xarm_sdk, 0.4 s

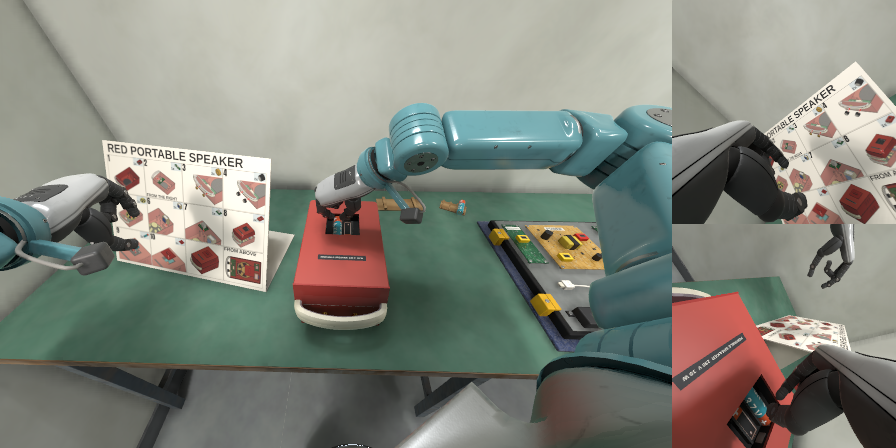R 498 -213 174, 34 -20 -92, 52 85 1, 1, tips 17 36 123, 16 59 124, 7 43 74. L 559 116 242, 41 -9 -91, -89 19 -42, 23, tips 15 -20 124, 15 -73 125, 6 -43 74. Base. Head -29 43. Camera 186 -40 483, 64 -35 -68, -48 -88 0
right.set_servo_cartesian([497.8, -213.2, 174.2, 179.7, 22.9, 148.5])
right.set_gripper_position(5)
right.move_thumb(17.2, 35.6, 123.1)
right.move_index(15.9, 59.0, 123.9)
right.move_middle(6.6, 43.3, 73.6)
left.set_servo_cartesian([559.4, 116.4, 241.5, -155.1, -0.2, -102.3])
left.set_gripper_position(208)
left.move_thumb(15.4, -20.0, 124.1)
left.move_index(15.3, -73.4, 125.3)
left.move_middle(6.5, -43.4, 74.3)
base.move(0.0, 0.0, 0.0)
head.move(-28.6, 43.0)

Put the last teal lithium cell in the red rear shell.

right.set_servo_cartesian([492.8, -236.2, 204.1, 179.4, 20.8, 138.2])
right.set_gripper_position(6)
right.move_thumb(15.6, 32.7, 124.3)
right.move_index(15.5, 62.1, 125.6)
right.move_middle(6.9, 43.3, 74.0)
left.set_servo_cartesian([559.3, 116.5, 241.1, -155.1, -0.2, -102.3])
left.set_gripper_position(205)
left.move_thumb(15.2, -20.2, 124.1)
left.move_index(14.5, -73.4, 125.2)
left.move_middle(6.5, -43.5, 74.4)
